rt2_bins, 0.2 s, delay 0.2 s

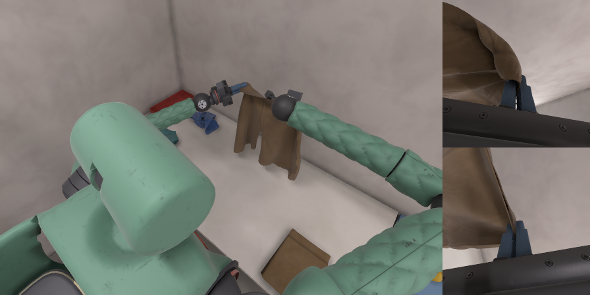R 807 70 536, 85 17 -50, 49 10 87, 3. L 811 324 515, 79 -56 27, -25 11 96, 4. Base. Camera 19 -218 1124, 52 45 -73, 65 -76 0

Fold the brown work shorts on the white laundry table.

0 128 128 128 128 128 128 255 130 129 126 130 130 130 250 128 128 128
